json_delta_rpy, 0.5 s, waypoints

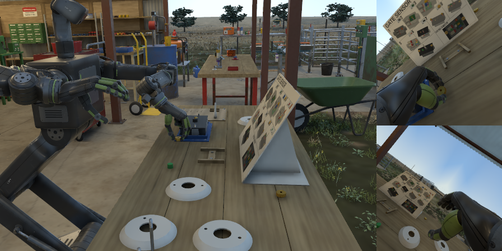R 330 -401 245, 67 19 -71, 69 18 70, 70, tips 15 5 125, 21 89 126, 4 89 125, -12 90 122, -27 91 108. L 440 -26 38, 6 -2 -100, -100 0 -6, 19, tips 15 -29 124, 24 -64 125, 6 -63 125, -10 -41 57, -22 -41 52. Base. Camera 635 -1264 460, -12 95 -29, 99 12 -3

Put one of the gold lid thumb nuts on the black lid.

{"right": {"position": {"x": -0.2, "y": -0.1, "z": 0.0}, "rotation": {"roll": -0.1, "pitch": 0.0, "yaw": 0.0}, "thumb": {"thumb_x": 0.2, "thumb_y": 0.2, "thumb_z": -0.4}, "index": {"index_x": -0.1, "index_y": 0.3, "index_z": -0.1}, "middle": {"middle_x": 0.0, "middle_y": -0.2, "middle_z": 0.0}, "ring": {"ring_x": 0.0, "ring_y": -0.2, "ring_z": 0.0}, "little": {"little_x": -0.1, "little_y": 0.4, "little_z": 0.1}}, "left": {"position": {"x": 21.0, "y": 41.9, "z": 68.9}, "rotation": {"roll": 0.1, "pitch": 0.0, "yaw": 0.0}, "grip": 0.04, "thumb": {"thumb_x": 1.0, "thumb_y": -11.0, "thumb_z": -3.0}, "index": {"index_x": -1.0, "index_y": 5.0, "index_z": -1.0}, "middle": {"middle_x": 0.0, "middle_y": 6.0, "middle_z": -2.0}, "ring": {"ring_x": -0.6, "ring_y": -2.7, "ring_z": -1.7}, "little": {"little_x": -0.2, "little_y": -1.5, "little_z": -1.3}}}
